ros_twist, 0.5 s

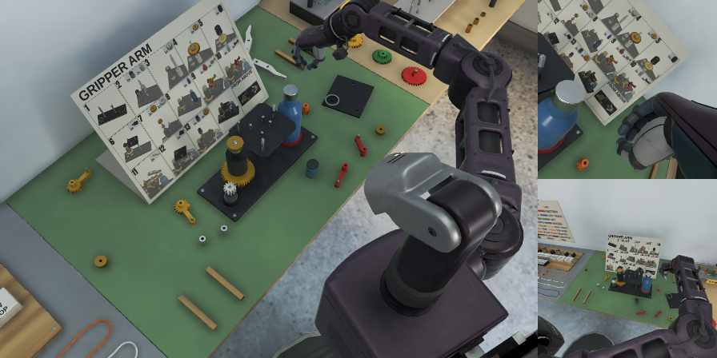R 626 -239 173, -1 0 -100, 84 54 -1, 3, tips 14 35 100, 19 51 103, 5 52 103, -8 33 54, -18 33 49. Base. Camera -52 250 1022, 46 -26 -85, -50 -87 0

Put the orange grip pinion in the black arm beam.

twist: {linear: {x: 0.007, y: -0.014, z: -0.169}, angular: {x: 0.00, y: -0.01, z: -0.08}}
gripper: {position: 0.021}
thumb: {thumb_x: -0.001, thumb_y: -0.016, thumb_z: 0.005}
index: {index_x: 0.001, index_y: 0.008, index_z: 0.004}
middle: {middle_x: 0.000, middle_y: 0.003, middle_z: 0.003}
ring: {ring_x: 0.000, ring_y: 0.000, ring_z: 0.003}
little: {little_x: -0.001, little_y: 0.000, little_z: 0.003}
cmd_vel: {linear: {x: 0.000, y: 0.000}, angular: {z: 0.000}}
